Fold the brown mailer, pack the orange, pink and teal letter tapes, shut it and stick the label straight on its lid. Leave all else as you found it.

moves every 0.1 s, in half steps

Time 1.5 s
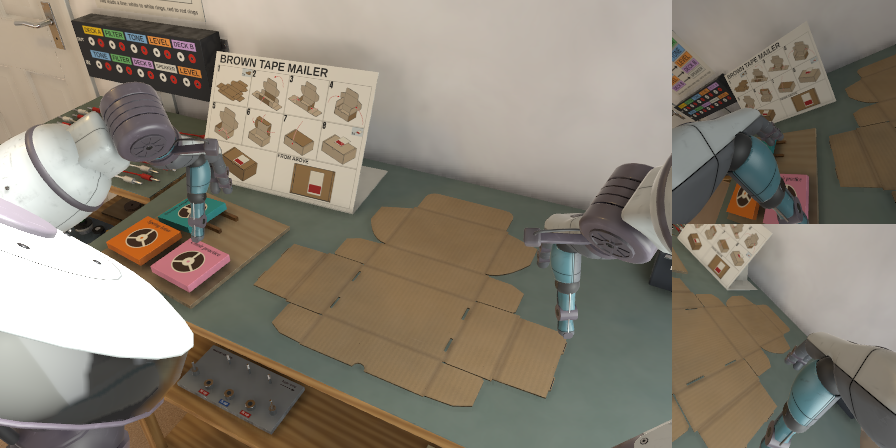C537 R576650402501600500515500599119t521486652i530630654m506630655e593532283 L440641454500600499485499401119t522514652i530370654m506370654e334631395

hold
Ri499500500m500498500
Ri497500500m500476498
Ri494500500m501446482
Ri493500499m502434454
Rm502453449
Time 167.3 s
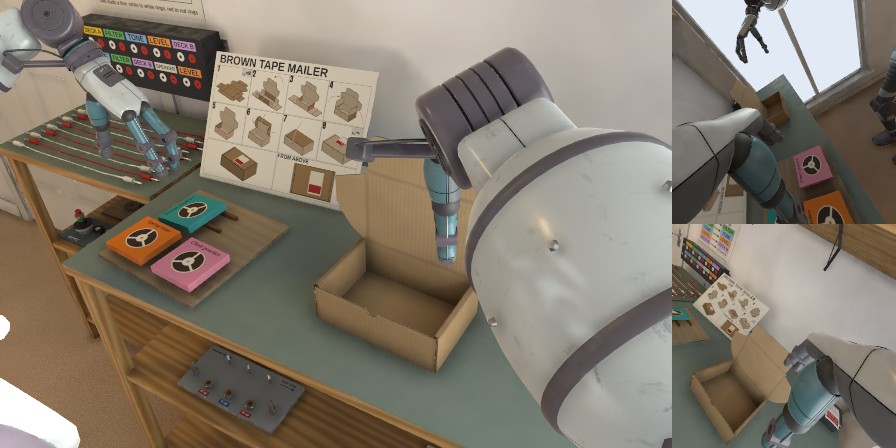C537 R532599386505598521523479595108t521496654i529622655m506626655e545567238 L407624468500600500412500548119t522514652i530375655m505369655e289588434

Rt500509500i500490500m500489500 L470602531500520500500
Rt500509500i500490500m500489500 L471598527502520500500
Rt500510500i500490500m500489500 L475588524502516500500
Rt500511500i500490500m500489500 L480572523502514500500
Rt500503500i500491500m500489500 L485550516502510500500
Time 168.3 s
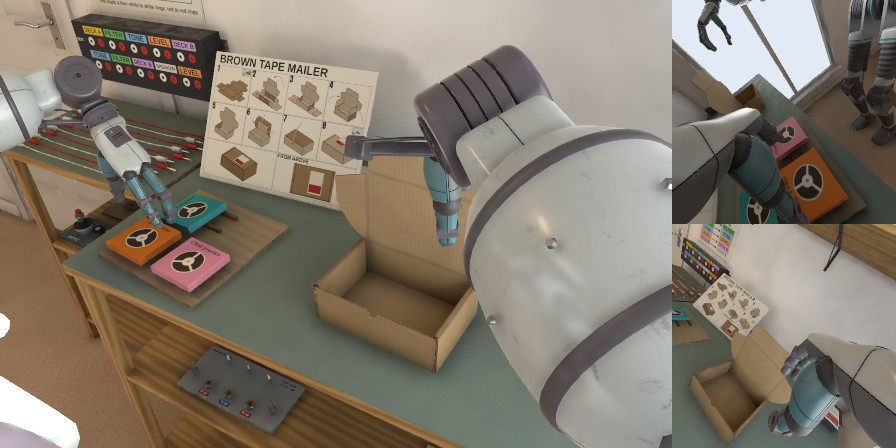C537 R532599386505598521523479595066t522515653i529601655m506602654e545567238 L398654477501600500423501564119t522514652i530375655m505369655e292597431

hold
Rt500501500
hold
hold
R500500498
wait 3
L491526504500496500500
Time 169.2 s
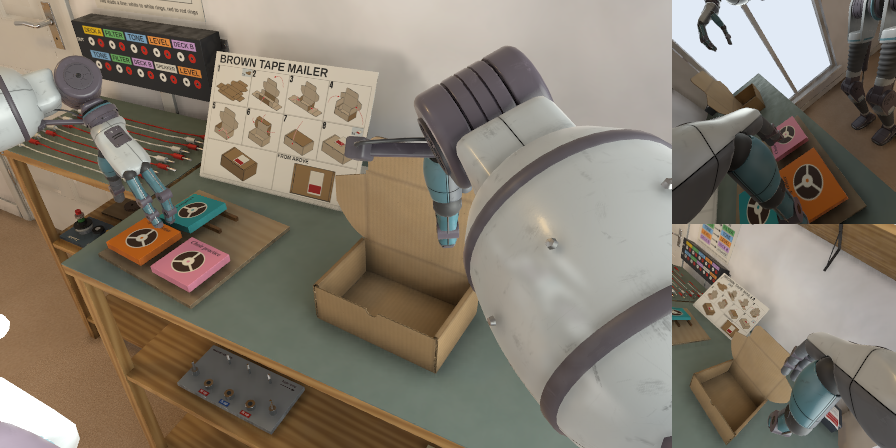C537 R532599386505598521523479595065t521515653i529601655m506601654e545567238 L398654477501600500423500564119t522514652i530375655m505369655e292597431

L483550505500492500500
R500500500 L481554503500492500500
L489540504500494500500
L496534501
L500532500
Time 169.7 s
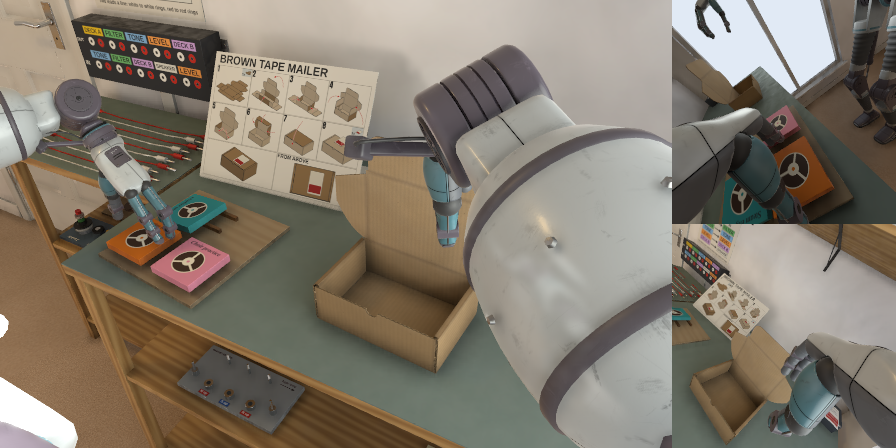C537 R532598386505598521523479595065t521515653i529601655m506601654e545567238 L395665478501600500420501560119t522514652i530375655m505369655e291600428

L500530500
L500528500
L500518500e500500500
hold
Li500494498
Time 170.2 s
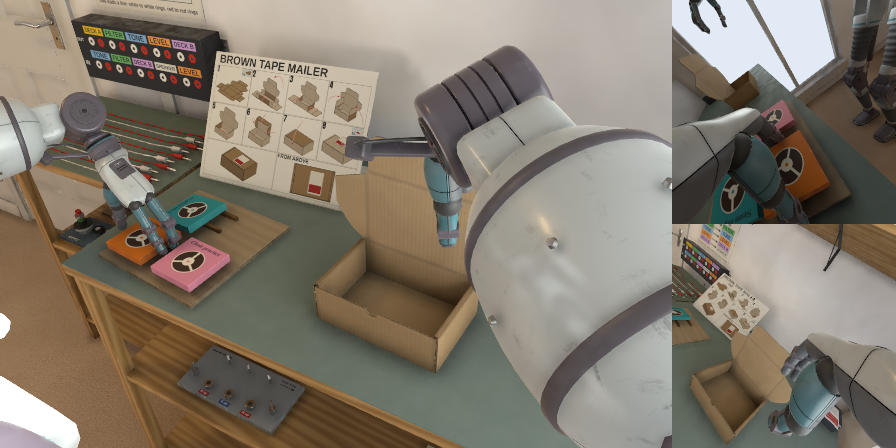C537 R532598386505598521523479595065t521515653i529601655m506601654e545567238 L395671478500600500420500560119t522514652i530375655m505369655e291601428

hold
Lt500498501i500499500m500502500
Lt500495501i500504500m500506500
Lt500492501i500508500m500509500
Lt500490501i500509500m500510500
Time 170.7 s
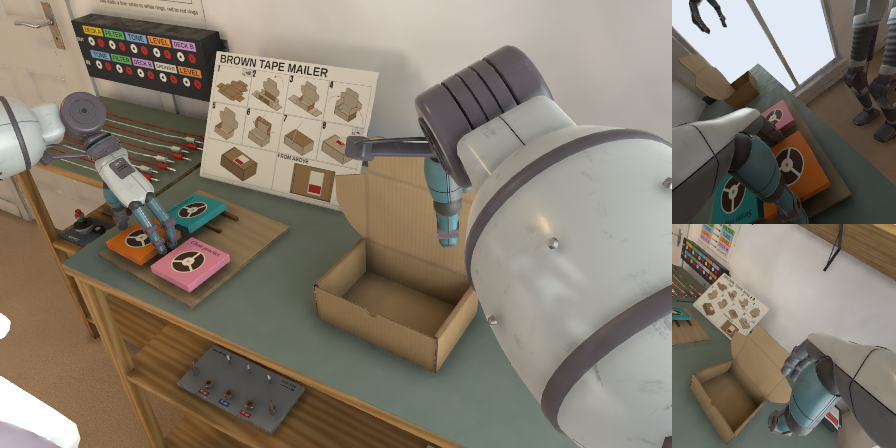C537 R532599386505598521523479595065t521515653i529601655m506601654e545567238 L395671478500600500420500560113t522510653i529378655m506375655e291601428

Lt500489501i500504500m500510500
Lt500497501i501500500m500505500
Lt500500501i500504501m500501500
Lt499489502i500513501m500505500
Lt500474503i499520501m500509500
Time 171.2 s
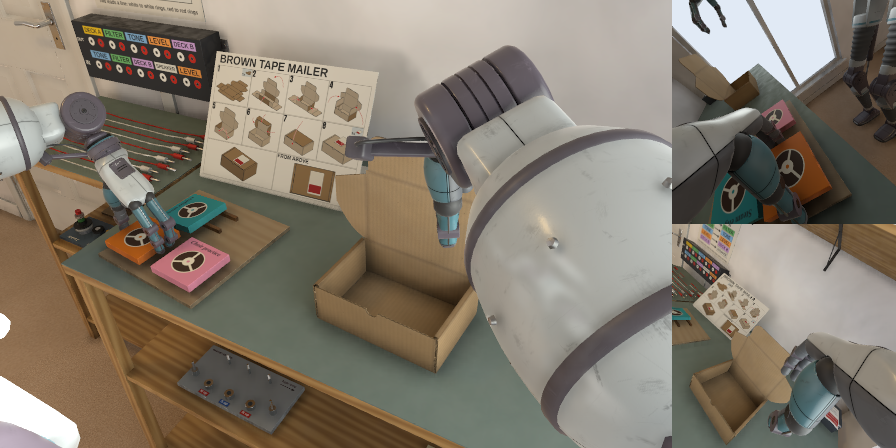C537 R532599386505598521523479595065t521515653i529601655m506601654e545567238 L395671478500600500420500560103t522506654i530383655m506382654e291601428

Lt500469503i500520501m500510500
Lt501469503i500520501m500510500
Lt501469502i500521501
L500496500
L500470500t501470502
L500440500
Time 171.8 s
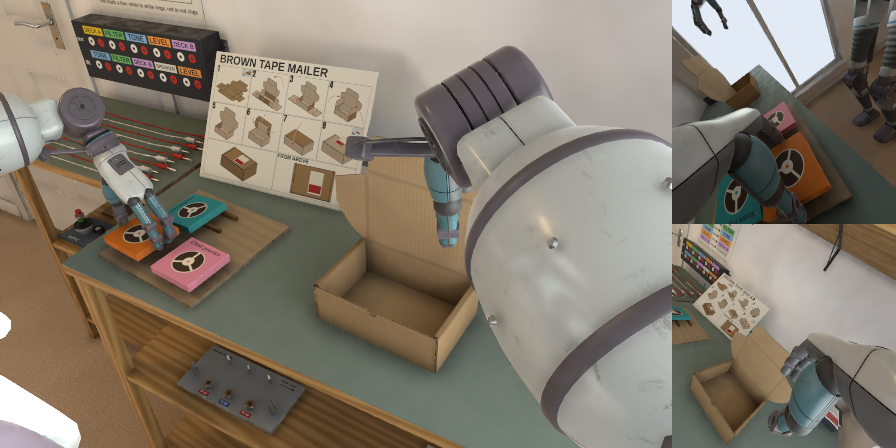C537 R532599386505598521523479595065t521515653i529601655m506601654e545567238 L395667478500600500420500560100t521504654i530384655m506383655e291601428

L500424498
L505426495
L525436486
L551448475
L585462458
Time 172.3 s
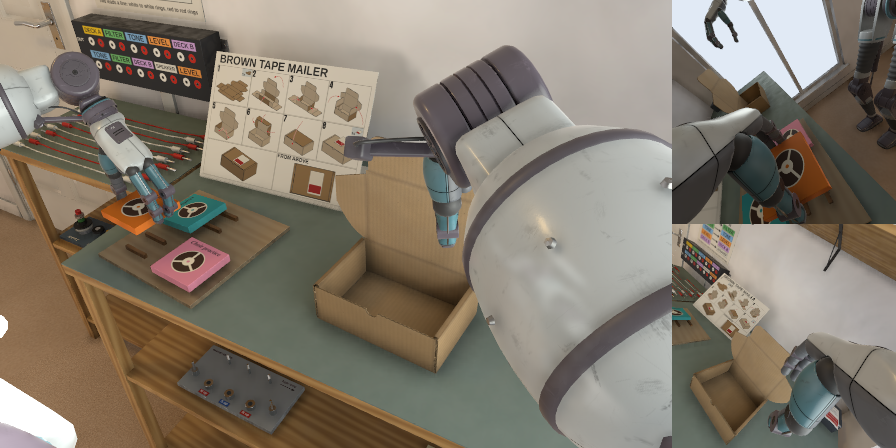C537 R532599386505598521523479595065t521515653i529601655m506601654e545567238 L403650474500600500420500560100t521504654i530384655m506383655e291596431

L610474445
L623486439e575532522
L627490438500498500500e582532519
L627496438e589534514
L625500437
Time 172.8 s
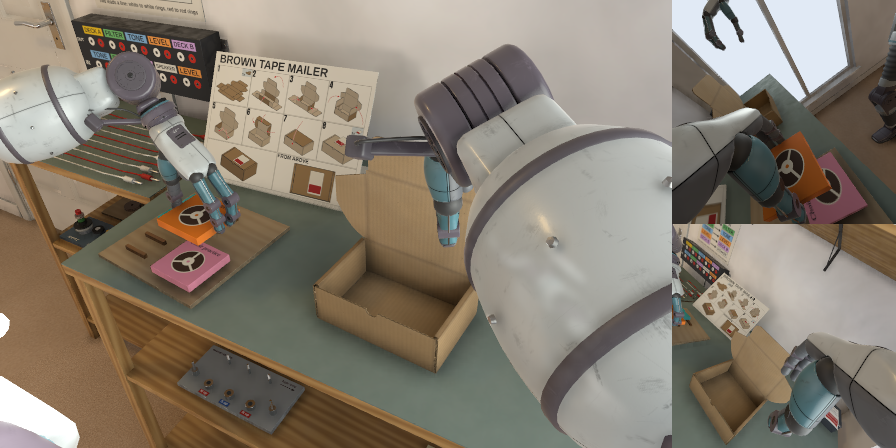C537 R532598386505598521523479595065t521515653i529601655m506601654e545567238 L436647458499600500419499559100t521504654i530384655m506383655e312605436

L622504435
L620504432t502471503i499521501
R500498500500500500500 L618502430
L615502425
L612500423
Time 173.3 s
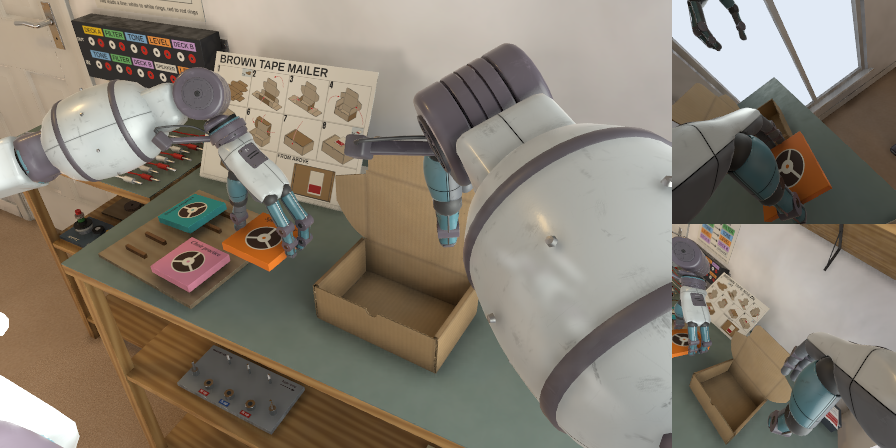C537 R532598386505598520523479595065t521515653i529601655m506601654e545567238 L468647439499600500419499559100t522504654i530384655m505383655e339613437

L605500424
L599502435
L595504448500498498500
L590504461
L584506473
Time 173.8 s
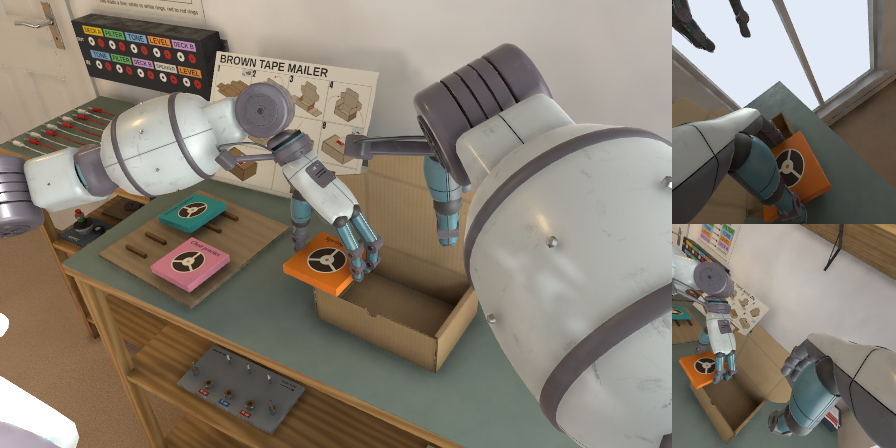C537 R532598386505598520523479595065t521515653i529601655m506601654e545567238 L494648424499600500419499559100t522504654i530384655m505383655e364616433

L584506477
L581508478
L573504481
L560504484
L540504491
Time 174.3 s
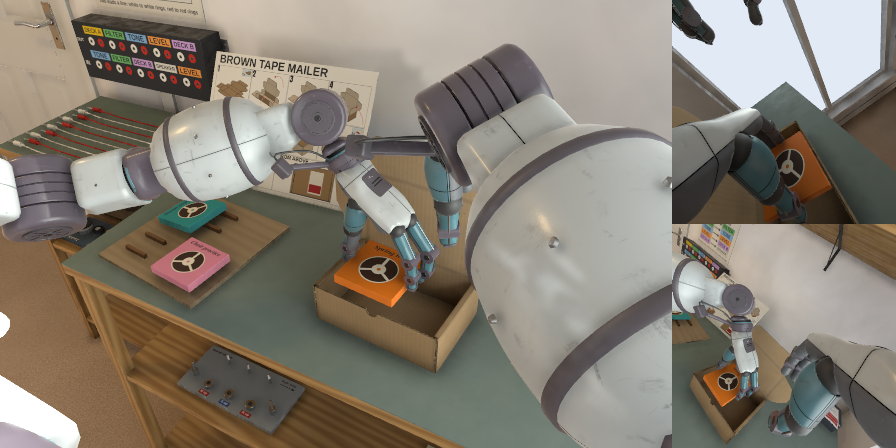C537 R532598386505598520523479595065t521515653i529601655m506601654e545567238 L514650418499600500419499559100t522504654i530384655m505383655e384615429

L525502496
L513500498500500498500
R500500500 L507500497
hold
hold
hold
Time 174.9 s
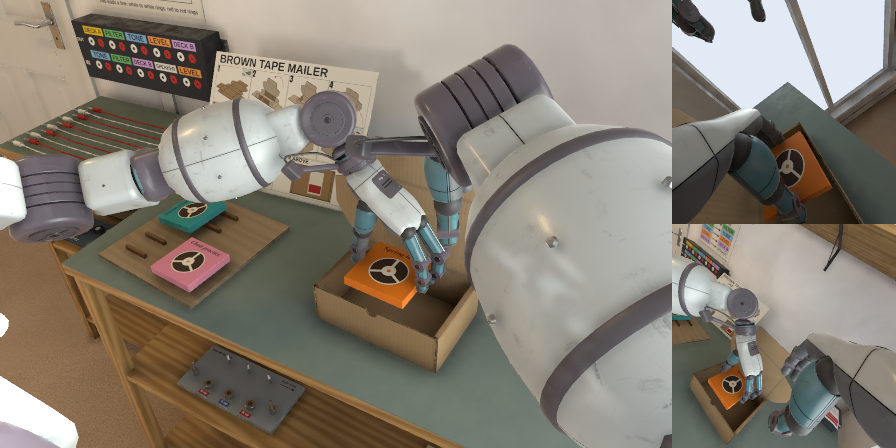C537 R532598386505598520523479595065t521515653i529601655m506601654e545567238 L516650418500600500419500559100t522504654i530384655m505383655e387615428

L507522505503500496500t500471502m501510500
L512544510505500495500e501508494
L511562508
L507564505
L502566502
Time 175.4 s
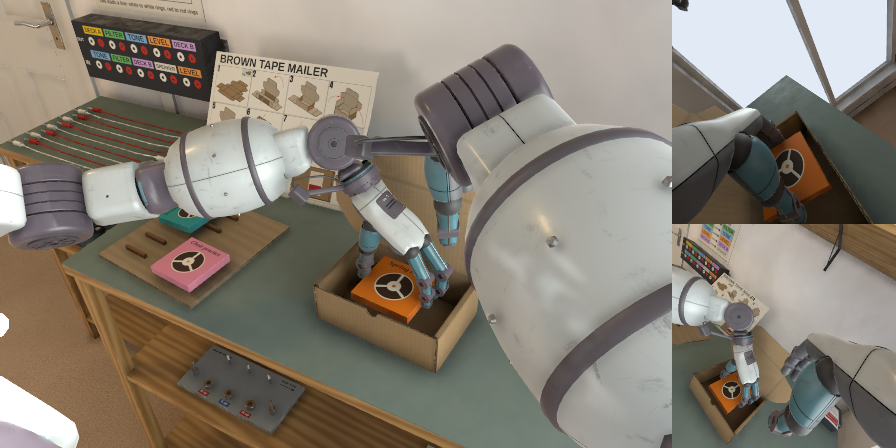C537 R532598386505598521523479595065t521515653i529601655m506601654e545567238 L518660420502600502419500559100t522504654i530384655m506383655e387617425

L498560500502500498500
L498544500
L500530500
L500522500
L500518500
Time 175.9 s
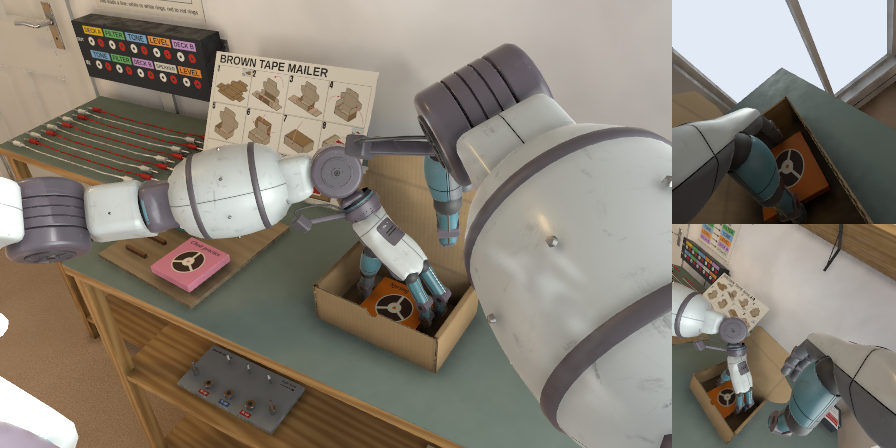C537 R532598386505598521523479595065t521515653i529601655m506601654e545567238 L518673420503600503419500559100t522504654i530384655m506383655e387621422

L500510500
L500502500
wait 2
Lt500486502i500511501m500505500
Lt500501500i500501500m500501500
Li500499500m500499500
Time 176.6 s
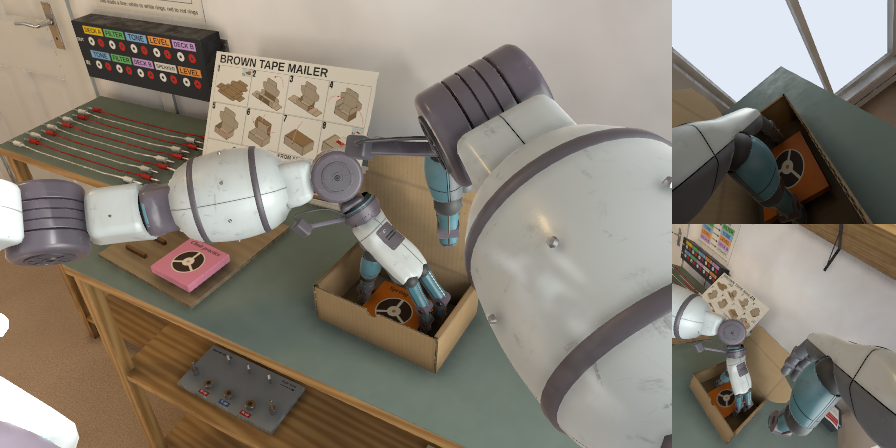C537 R532598386505598520523479595065t521515653i529601655m506601654e545567238 L518674420503600503419500559103t522507654i530383655m506383655e387621422

hold
L500500500t500499500i500499500m500498500
Li500499500
Lt500503499i500495500m500495500
Lt500506498i500490499m500492500
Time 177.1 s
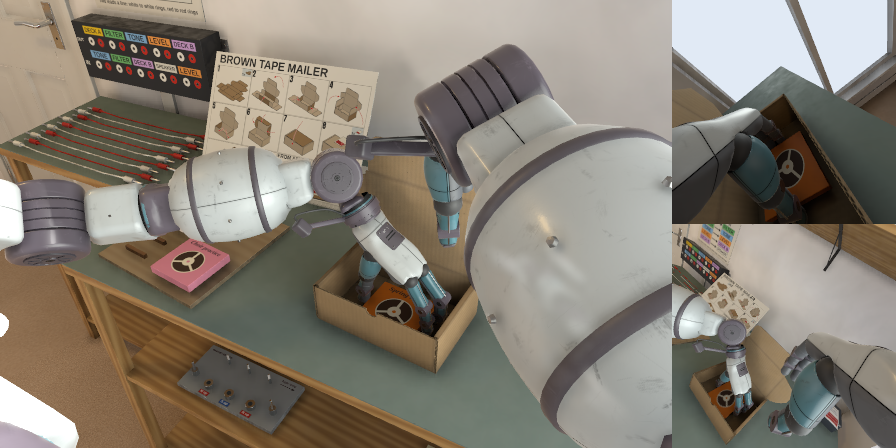C537 R532598386505598521523479595065t521515653i529601655m506601654e545567238 L518675420503600503419500559110t522508653i530378655m506378655e387621422

Li500493500m500493500
Lt500504499i500497500
Lt500501500
Lt500499501
L498480498500500502500
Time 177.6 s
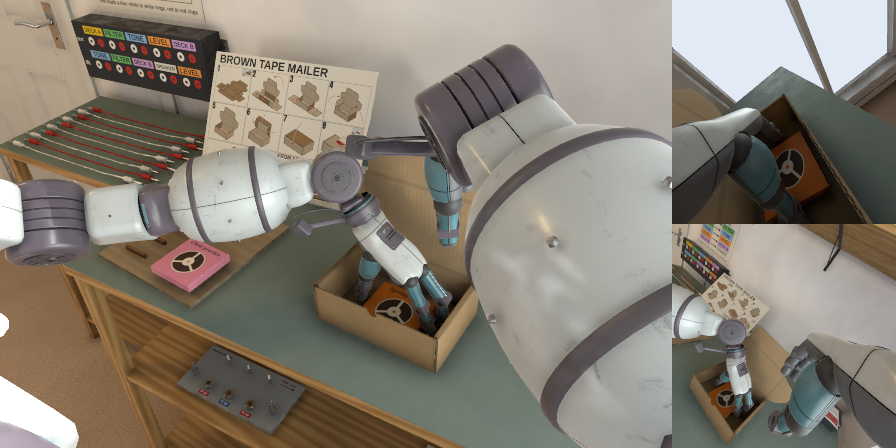C537 R532598386505598520523479595065t521515653i529601655m506601654e545567238 L518674420503600503419500559119t521513652i530373654m506373655e387621422

L497442495498500502500
L494414497496500501500
L491410496
L476422500497500504500
L452436508
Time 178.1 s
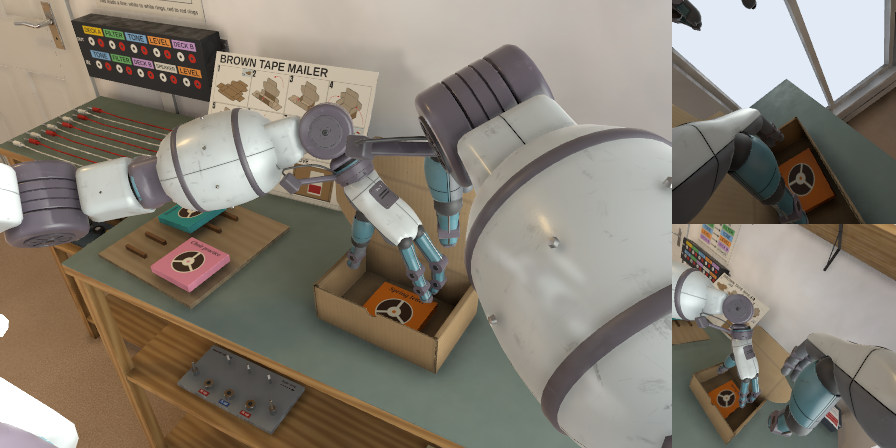C537 R532598386505598521523479595065t521515653i529601655m506601654e545567238 L514653419501600501419500559118t521512652i530373654m506373655e385616427

L421458518498502502500e431492534
L391474529
L372486542498500502500
L369494549
L376496559
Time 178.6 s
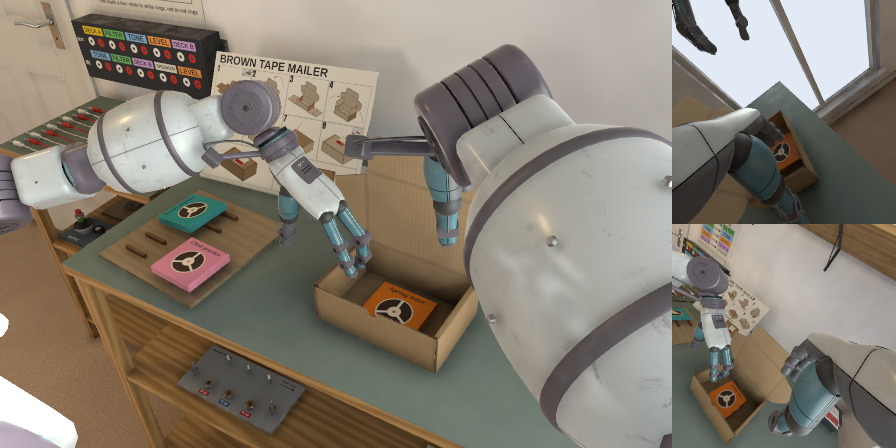C537 R532598386505598521523479595065t521515653i529601655m506601654e545566238 L484648429501600501419501559118t521512652i530373654m506373655e359616435

L384498570
L386500577
L383502576
L376500569
L370498558500502502500
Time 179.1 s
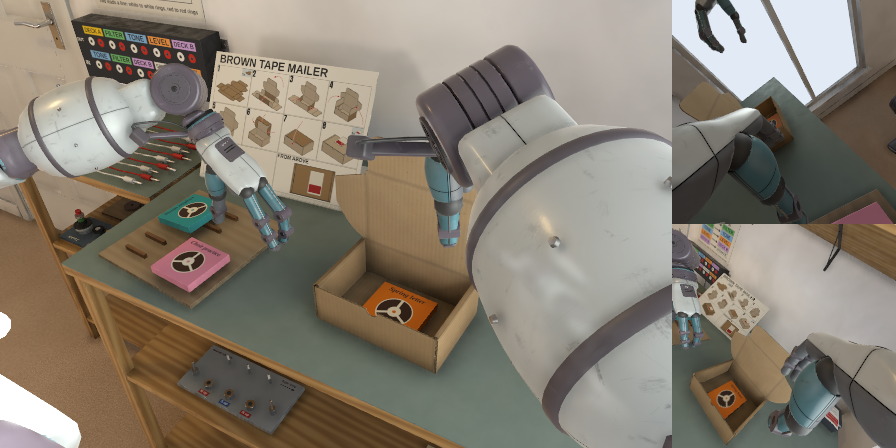C537 R532598386505598521523479595065t521515653i529601655m506601654e545566238 L452647448501600500419501559118t521512652i530373654m506373655e330611437

L374504544
L390516533
L412526525
L433528520
L452524516
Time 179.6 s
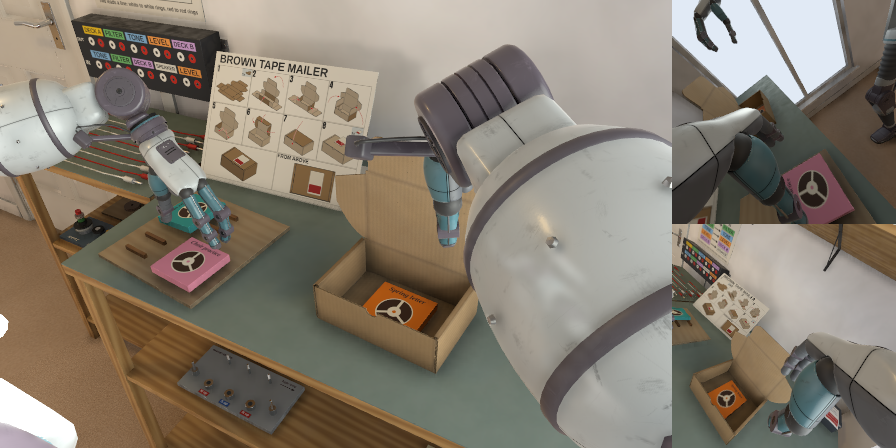C537 R532598386505598521523479595065t521515653i529601655m506601654e545567238 L427652455501600500420501560118t521512652i530373654m506373655e307606433

L468516508
L483508505
L491506503
L496504501
hold
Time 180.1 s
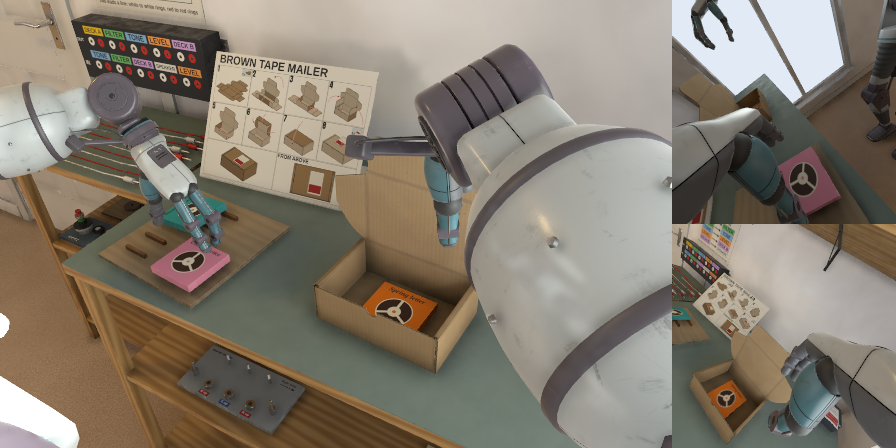C537 R532598386505598521523479595065t521515653i529601655m506601654e545567238 L424654456500600500420500560118t521512652i530373654m506373655e303605431

hold
hold
L500526500t500502499i500497499m500497500
L498552500e501510492
L498556500500502500500
L500542502
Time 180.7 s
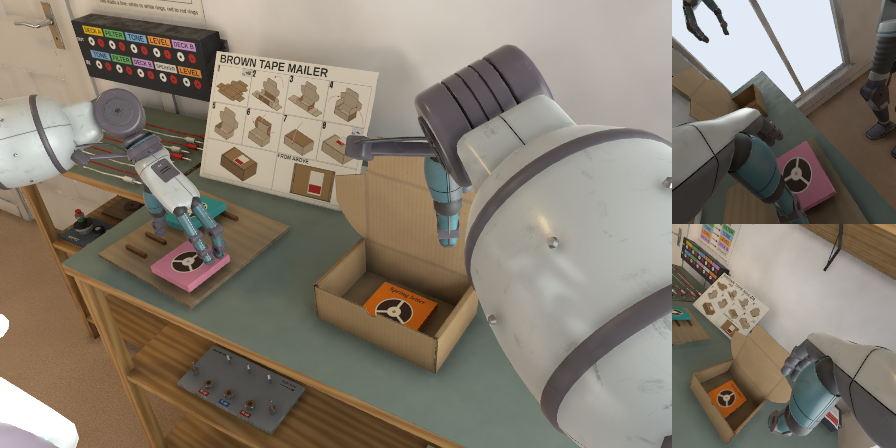C537 R532598386505598521523479595065t521515653i529601655m506601654e545567238 L423662456500600500420500560119t521514651i530370653m506370655e303607430

L500538500
L500532500
L500528500
L500526500
L500518500
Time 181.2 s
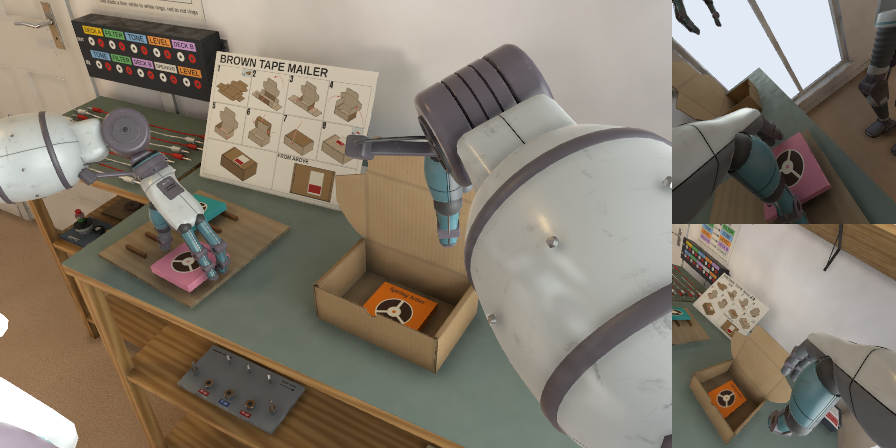C537 R532598386505598521523479595065t521515653i529601655m506601654e545567238 L423671456500600500420500560119t521514651i530370653m506370655e304610428

hold
hold
hold
Lt500493502i500503501m500503500
Lt500489502i500507501m500507500
Lt500487501i500510501m500510500
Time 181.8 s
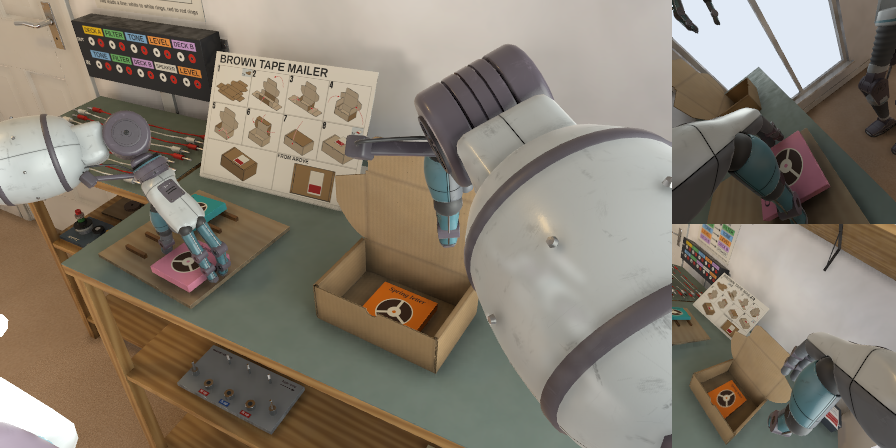C537 R532598386505598521523479595065t521515653i529601655m506601654e545567238 L424671456500600500420500560114t521508653i530374655m506373655e304611428

Lt500490500i500510500m500511500
Lt500505500i500501500m500503500
Lt500494502i500506502
Lt500481503i499513503m500504500
Lt501467502i499521502m500511500
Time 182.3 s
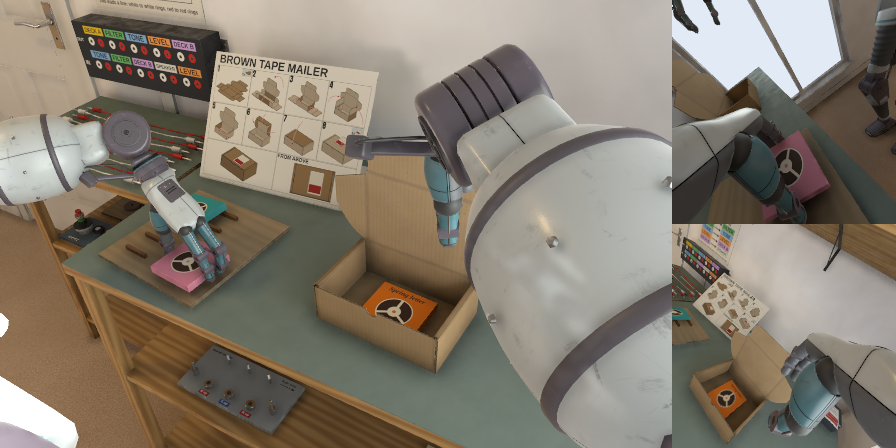C537 R532598386505598521523479595065t521515653i529601655m506601654e545567238 L424671456500600500420500560103t521504655i530381656m506380655e304611428

Li499521501
hold
L500484500t501472501i500521501
L500454500
L500430500
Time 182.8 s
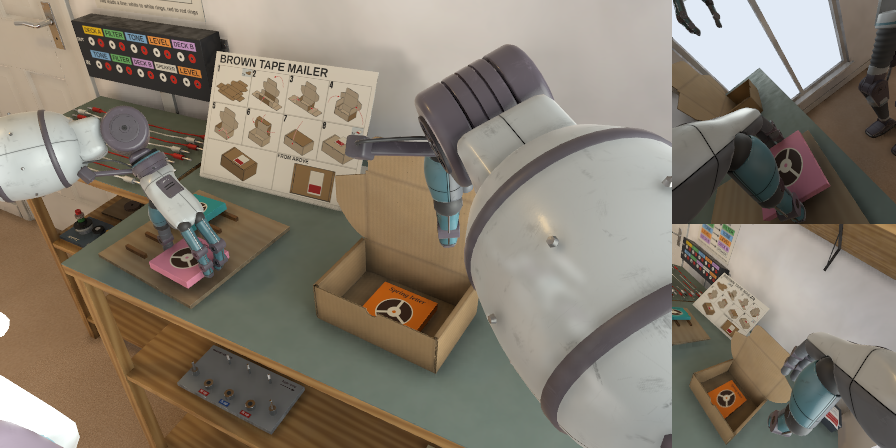C537 R532598386505598521523479595065t521515653i529601655m506601654e545567238 L424667456500600500420500560100t521502654i530382655m506381655e304609429

L500424500
L511428496
L532434490
L568448482
L605466470500498500500
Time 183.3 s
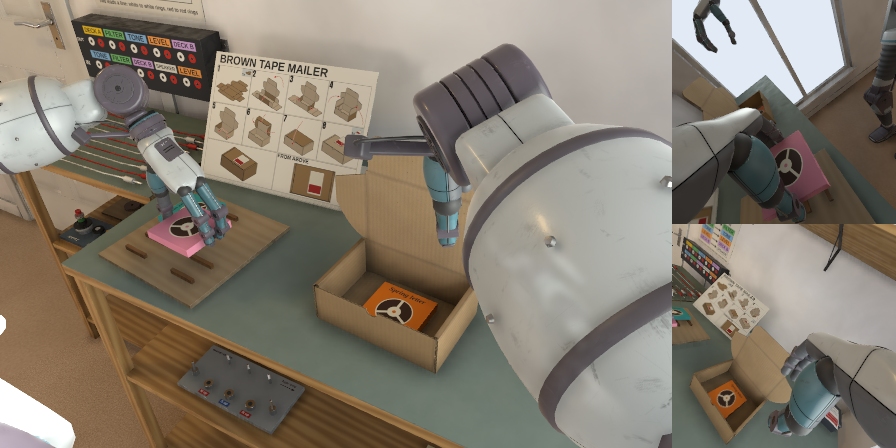C537 R532598386505598520523479595065t521515653i529601655m506601654e545567238 L431649454500600500420500560100t521502654i530382655m506381655e309606434

L629484462
L634496457e617524517
L629502448
L621502437
L615502427500498498500
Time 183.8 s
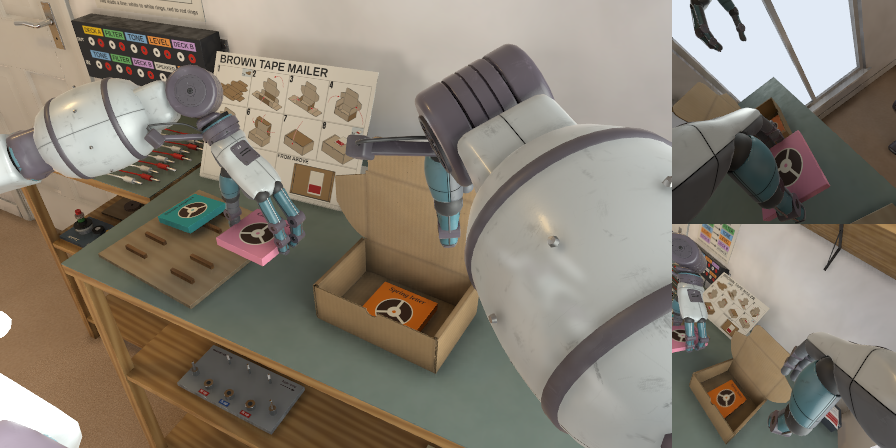C537 R532599386505598520523479595065t521515653i529601655m506601654e545567238 L462647443500600500420500560100t521502654i530382655m506381655e339613437

L610502422
L609502428
L608504440
L610506455
L608508465
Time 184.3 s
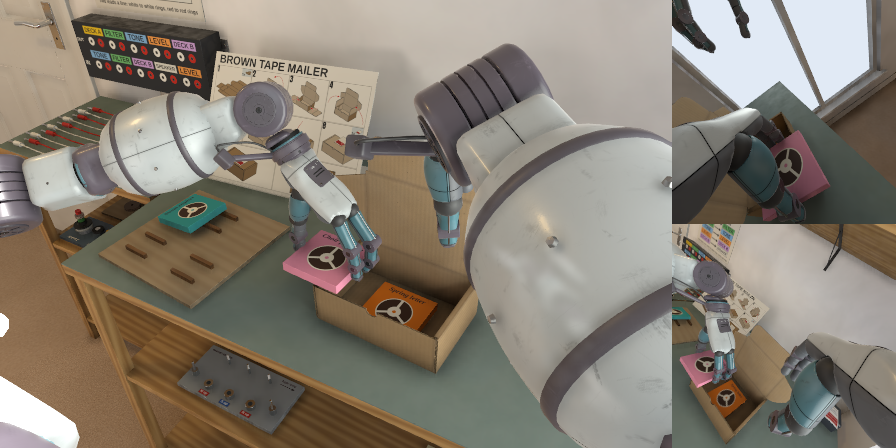C537 R532598386505598520523479595065t521515653i529601655m506601654e545567238 L494648424500600500419500559100t521502654i530382655m506381655e367616433

L601508470
L588506475500500498500
L566504482
L545502490
L523504494
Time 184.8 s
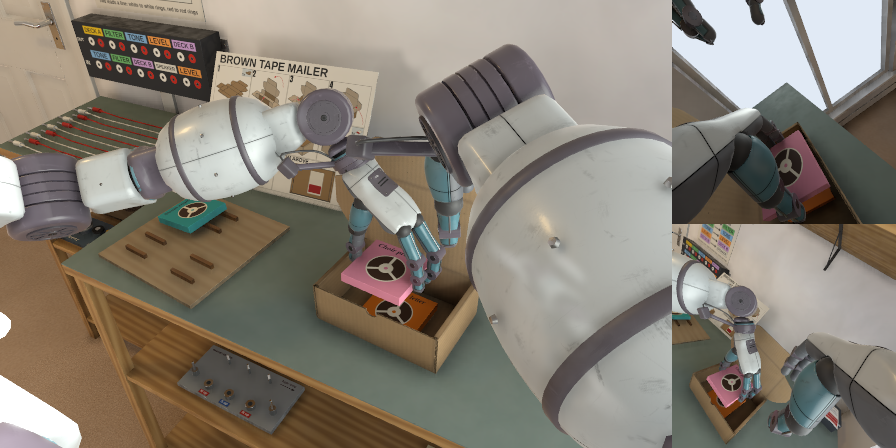C537 R532599386505598520523479595065t521515653i529601655m506601654e545567238 L516650418500600500419500559100t521502654i530382655m506381655e387614428

L511502498
L504502499
hold
hold
hold
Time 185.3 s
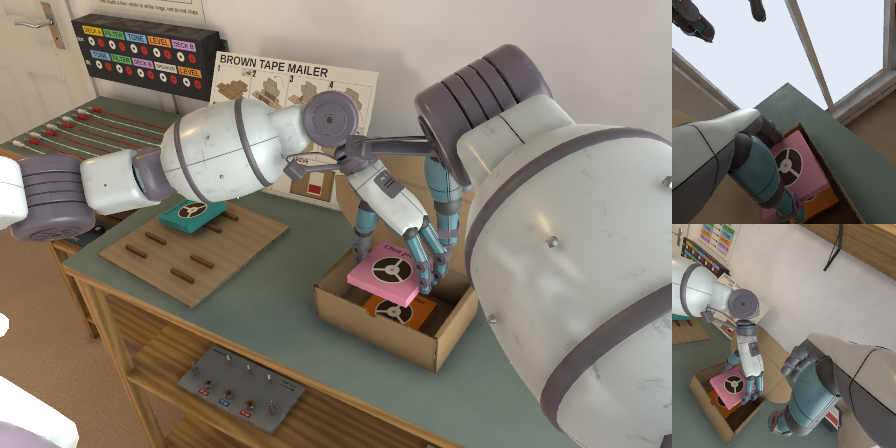C537 R532598386505598521523479595065t521515653i529601655m506601654e545567238 L517650418500600500419500559100t521502654i530382655m506381655e388614428

L505522507503500496500
L506546511505500495500
L504564509
L503564505502500498500
L500556502
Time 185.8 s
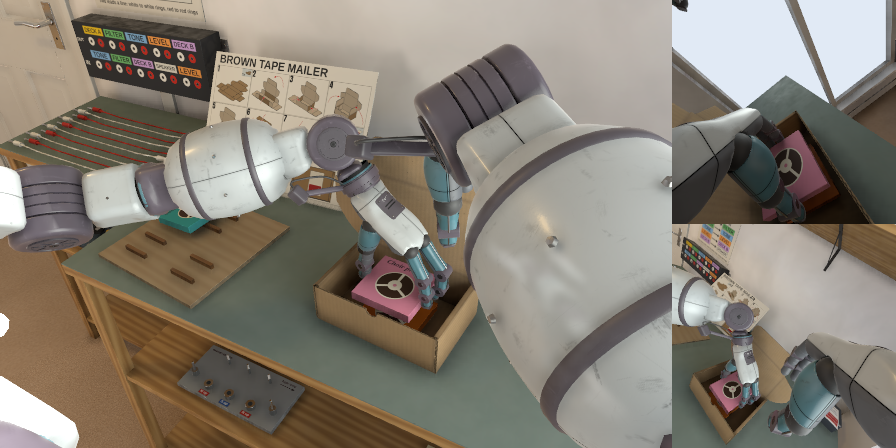C537 R532598386505598520523479595065t521515653i529601655m506601654e545567238 L518662420502600502419501559100t521502654i530382655m506381655e387618425

L500544500e497508493
L500530500
L500524500
L498516500
hold
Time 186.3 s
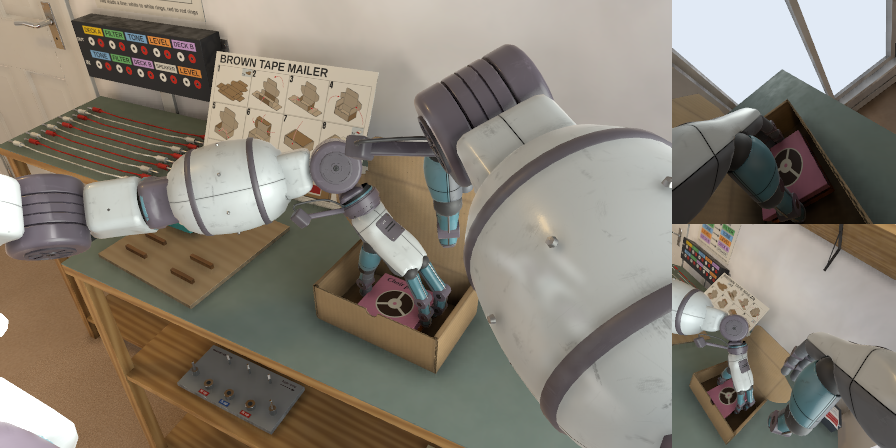C537 R532599386505598520523479595065t521515653i529601655m506601654e545567238 L518670420503600503419501559100t521502654i530382655m506381655e387620423

L500500500
hold
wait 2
Lt500486502i500510501m500505500
Lt501500500i500501500m500501500
Lt500501500i500499500m500499500
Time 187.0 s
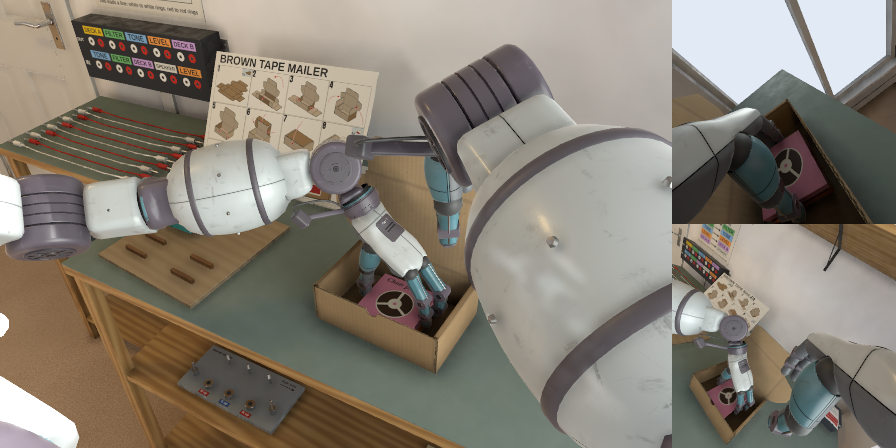C537 R532598386505598521523479595065t521515653i529601655m506601654e545567238 L518671420503600503419501559101t521503654i530382655m506381655e387620423

hold
Lt500499500i500499500m500499500
Lt500500501m500498500
Lt500504499i500495500m500494500
Lt500506498i500495500m500492500
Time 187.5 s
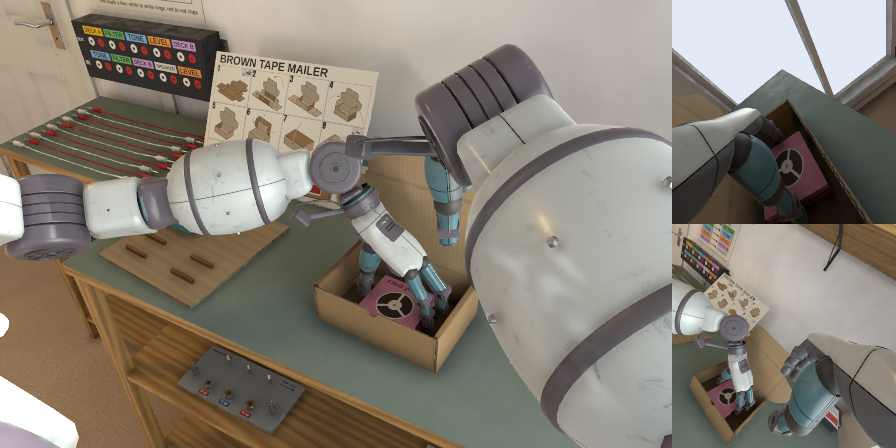C537 R532598386505598521523479595065t521515653i529601655m506601654e545567238 L518670420503600503419501559111t521507654i530376655m506376655e387620423

Li500495500m500495500
hold
Li500499500
Lt500500501
Lt500500501
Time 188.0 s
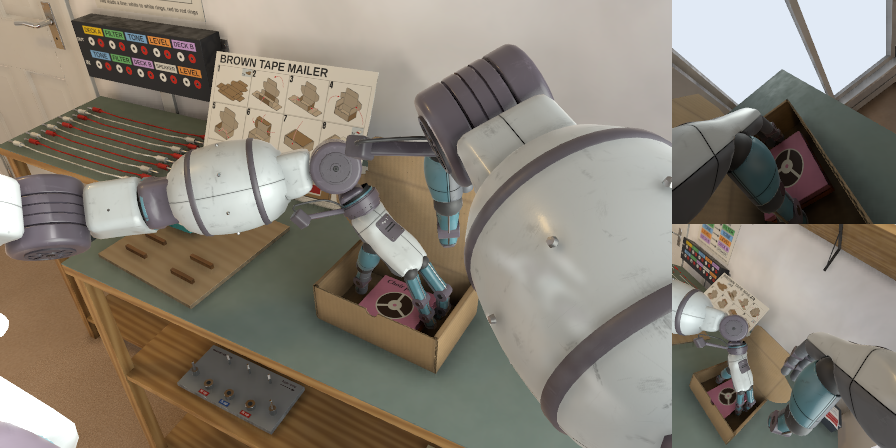C537 R532598386505598521523479595065t521515653i529601655m506601654e545567238 L518670420503600503419501559118t521512652i530373655m506372655e387620423

hold
L498480500
L497442495498500502500
L491416496497500504500
L480416496497500504500
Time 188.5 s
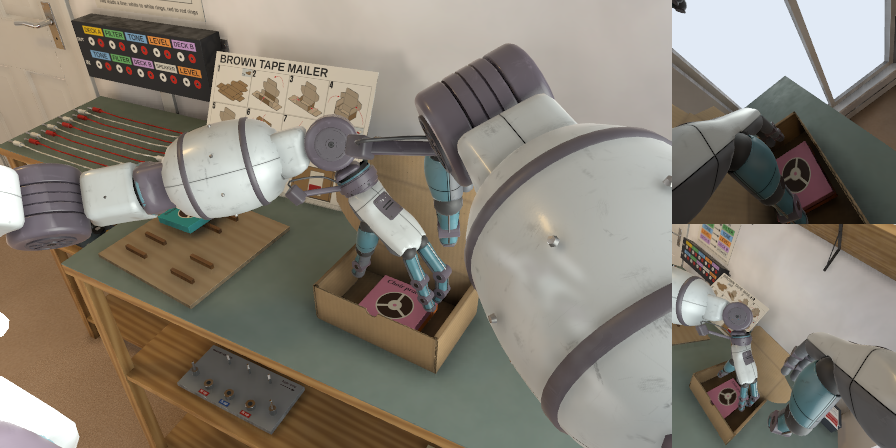C537 R532598386505598521523479595065t521515653i529601655m506601654e545567238 L517658419502600502419500559118t521511653i530373654m506372655e386617426

L457434504
L426454517498500502500
L397470530
L377484537
L369492547498500502500
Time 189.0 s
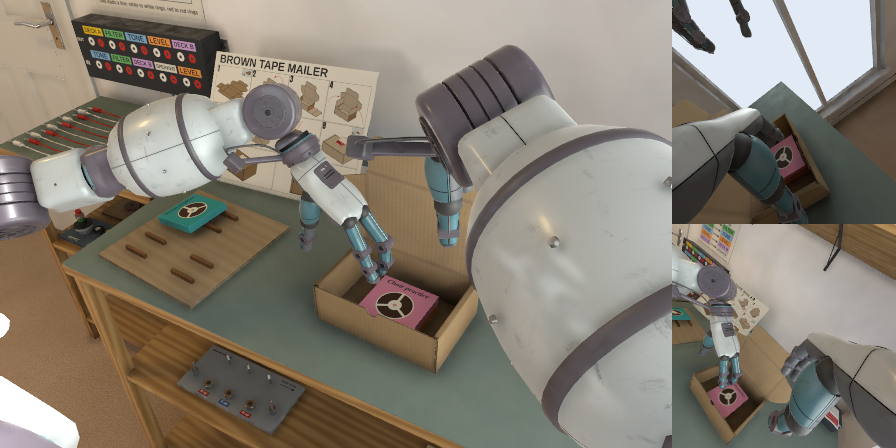C537 R532598386505598521523479595065t521515653i529601655m506601654e545566238 L492648425501600501419500559118t521511653i530373654m506372655e367616433

L374496556
L382496570
L388500581
L392500590498498502500e405472517
L395500599
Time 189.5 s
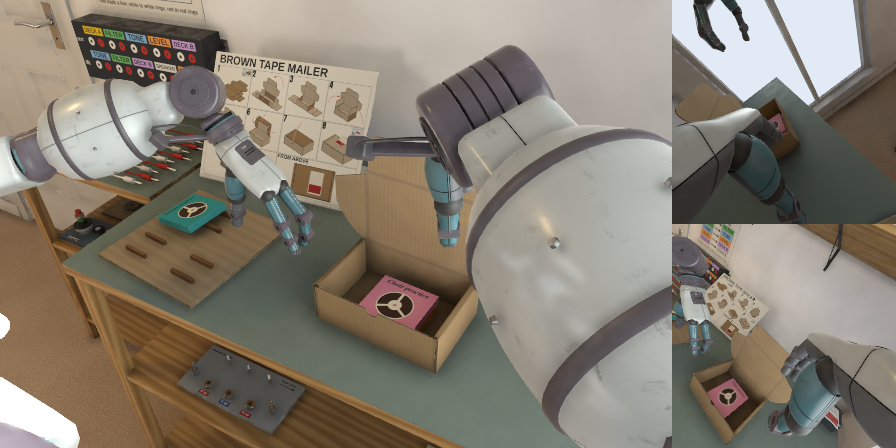C537 R532599386505598521523479595065t521515653i529601655m506601654e545567238 L462647446501600500419501558118t521511653i530373654m506372655e338613437

L398498605500496502500
L403498608
L407498607500496502500
L414502602500496502500
L422506594502496502500
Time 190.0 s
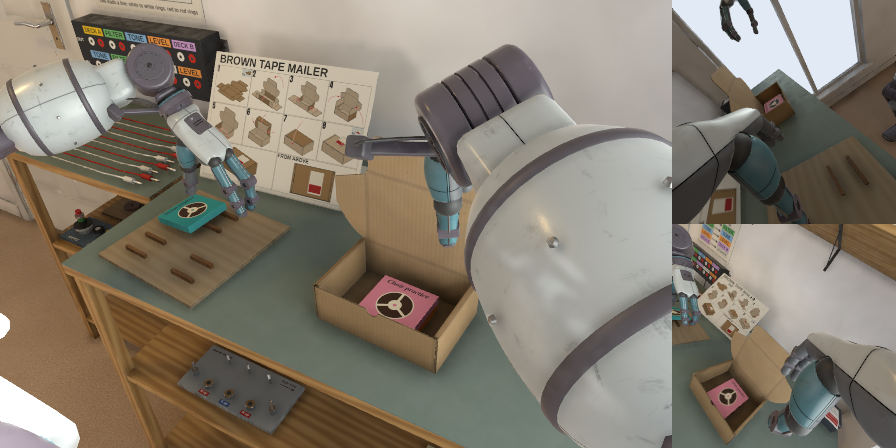C537 R532598386505598521523479595065t521515653i529601655m506601654e545567238 L436647474501600500417501555118t521511653i530373654m506372655e320605439

L432512583
L438516574502498502500
L445520567
L453520559500498500500
L459518549e491488504
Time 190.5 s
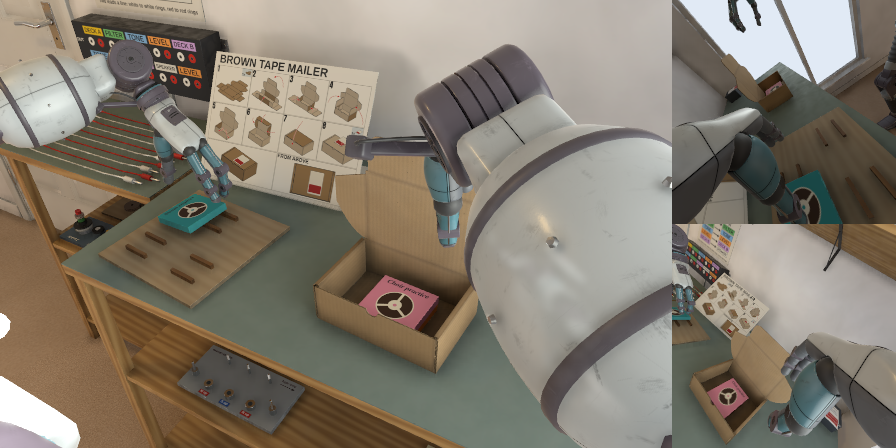C537 R532598386505598521523479595065t521515653i529601655m506601654e545567238 L421652492501600499416501554118t521511653i530373654m506372655e316602439

L467514539502498502500
L479508527
L488506512
L495502507
L497502504
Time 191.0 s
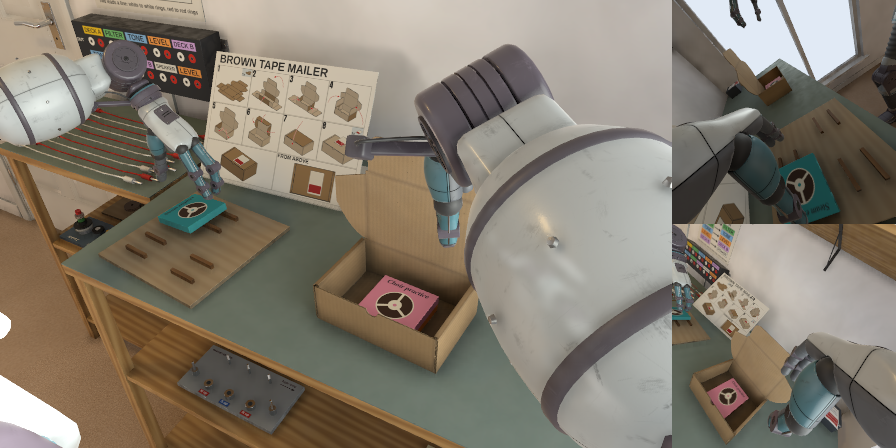C537 R532598386505598521523479595065t521515653i529601655m506601654e545567238 L417654497500600500416500554118t521511653i530373654m506372655e315600440

hold
hold
hold
L496518513492508488500t500501500i500499500m500499500
L490538523485516479500t500503499i500497499m500497500
